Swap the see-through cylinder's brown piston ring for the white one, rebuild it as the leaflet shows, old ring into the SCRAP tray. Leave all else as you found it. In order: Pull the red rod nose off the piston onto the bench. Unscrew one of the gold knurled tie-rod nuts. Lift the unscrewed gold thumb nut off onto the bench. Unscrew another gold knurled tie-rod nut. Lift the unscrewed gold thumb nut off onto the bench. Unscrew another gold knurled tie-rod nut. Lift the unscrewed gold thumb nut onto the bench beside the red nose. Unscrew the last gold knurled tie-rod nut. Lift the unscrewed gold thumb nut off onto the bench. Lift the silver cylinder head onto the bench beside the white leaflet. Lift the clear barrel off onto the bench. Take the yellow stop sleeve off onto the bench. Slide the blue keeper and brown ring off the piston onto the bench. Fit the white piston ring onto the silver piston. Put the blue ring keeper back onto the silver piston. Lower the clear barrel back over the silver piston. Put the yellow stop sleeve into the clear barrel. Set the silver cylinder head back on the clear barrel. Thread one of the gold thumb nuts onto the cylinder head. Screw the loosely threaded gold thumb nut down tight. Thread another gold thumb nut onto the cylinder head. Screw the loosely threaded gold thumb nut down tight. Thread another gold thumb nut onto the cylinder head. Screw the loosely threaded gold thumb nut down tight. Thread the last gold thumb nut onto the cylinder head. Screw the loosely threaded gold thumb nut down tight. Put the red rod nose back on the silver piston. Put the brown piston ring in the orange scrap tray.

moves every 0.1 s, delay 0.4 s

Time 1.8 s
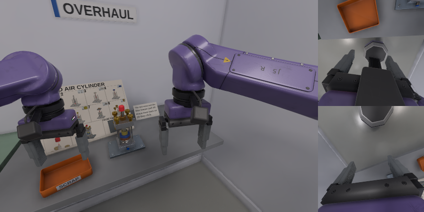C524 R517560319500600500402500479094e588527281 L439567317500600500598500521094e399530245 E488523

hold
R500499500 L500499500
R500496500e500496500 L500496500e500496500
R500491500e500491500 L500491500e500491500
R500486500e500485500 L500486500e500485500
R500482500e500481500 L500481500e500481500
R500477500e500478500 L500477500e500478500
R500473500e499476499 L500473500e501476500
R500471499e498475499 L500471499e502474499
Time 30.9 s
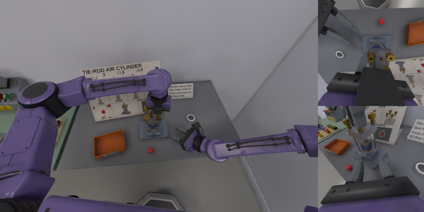C552 R518646327432545558565499576044e616566279 L501628336500600500400500501022e421571313 E506551

L500499500500431500500e504482498
L500499499500431500500
L500499499500431500500e505478496
L500499499500432500500
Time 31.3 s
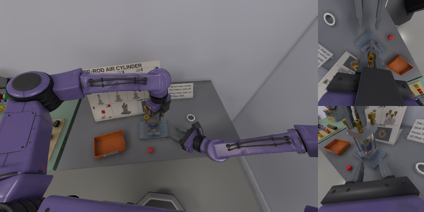C552 R518646327432545558565499576044e616566279 L502628336500600500437500422022e422563312 E506551

L500499499500432500500e507478495
L500499499500432500500
L500499499500431500500e509478494
L500499499500431500500
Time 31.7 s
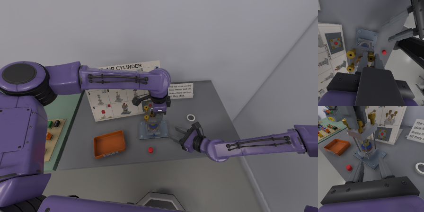C552 R518646327432545558565499576044e616566279 L502628336500600500522500402022e423555311 E506551

L500499499500432500500e512477492
L500499499499432500500
L500499499499432500500e516477490
L500499499500431500500
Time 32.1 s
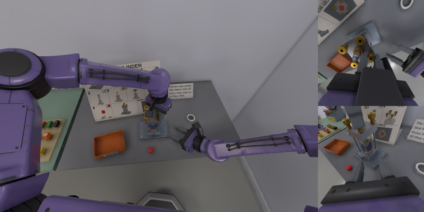C552 R518646327432545558565499576044e617566279 L502628336500600500590500456022e427546309 E506551

L500499499500431500500e519477487
L500499499500431501500
L500500499500436501500
L500499499500457501500e524480485
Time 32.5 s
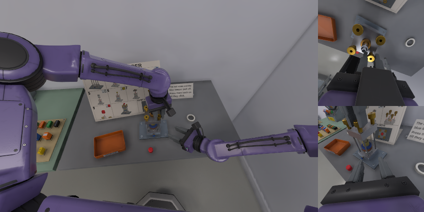C552 R518646327432545558565499576044e617566279 L502628336500600500590500543022e432537305 E506551

L500499499500480501500
hold
hold
hold
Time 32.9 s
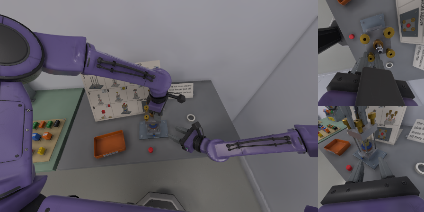C552 R518646327432545558565499576044e617566279 L502628336501600500526500596022e440528300 E506551

hold
hold
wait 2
L500498498500500500510
L500498498500500500508e503497497
